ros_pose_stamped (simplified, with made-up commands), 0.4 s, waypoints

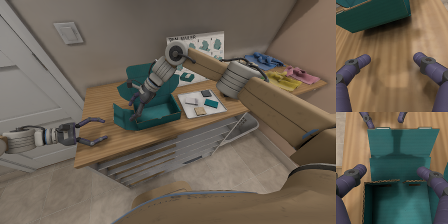R 467 43 104, 2 67 -75, 100 -2 1, 74, tips 0 -46 146, 0 45 147. L 450 190 38, 22 -87 -44, -95 -8 -31, 63, tips 0 40 146, 0 -39 147. Base. Camera 100 -20 481, 63 -19 -76, -28 -96 0
right_pose: {position: {x: 0.4667, y: 0.0426, z: 0.1038}, orientation: {x: -0.666, y: -0.656, z: -0.258, w: 0.246}}
right_gripper: {position: 0.0740}
right_thumb: {thumb_x: 0.0000, thumb_y: -0.0456, thumb_z: 0.1458}
right_index: {index_x: 0.0000, index_y: 0.0449, index_z: 0.1467}
left_pose: {position: {x: 0.4496, y: 0.1895, z: 0.0379}, orientation: {x: 0.567, y: -0.629, z: 0.469, w: 0.250}}
left_gripper: {position: 0.0625}
left_thumb: {thumb_x: 0.0000, thumb_y: 0.0397, thumb_z: 0.1462}
left_index: {index_x: 0.0000, index_y: -0.0395, index_z: 0.1470}
base: {forward: 0.0000, left: 0.0000, turn_left: 0.000}

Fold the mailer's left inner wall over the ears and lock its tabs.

right_pose: {position: {x: 0.4928, y: -0.0390, z: 0.0921}, orientation: {x: -0.646, y: -0.673, z: -0.250, w: 0.257}}
right_gripper: {position: 0.0734}
right_thumb: {thumb_x: 0.0000, thumb_y: -0.0453, thumb_z: 0.1457}
right_index: {index_x: 0.0000, index_y: 0.0453, index_z: 0.1467}
left_pose: {position: {x: 0.4542, y: 0.1587, z: 0.0356}, orientation: {x: 0.586, y: -0.617, z: 0.462, w: 0.249}}
left_gripper: {position: 0.0624}
left_thumb: {thumb_x: 0.0000, thumb_y: 0.0398, thumb_z: 0.1462}
left_index: {index_x: 0.0000, index_y: -0.0397, index_z: 0.1469}
